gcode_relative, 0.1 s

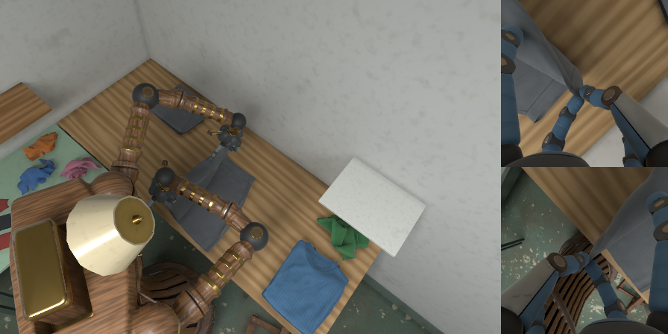R 246 341 1046, -11 23 -97, 41 -88 -26, 0, tips 0 -3 178, 116 0 177, 0 14 176, -116 0 177. L 639 524 980, -11 24 -97, -41 88 26, 0, tips 0 3 178, 116 0 177, -1 -15 176, -116 0 177. Base. Camera 251 -399 2520, 25 42 -87, 90 -43 6

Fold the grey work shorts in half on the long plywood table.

T1 G91 G1 X-0.7 Y-0.9 Z0.0
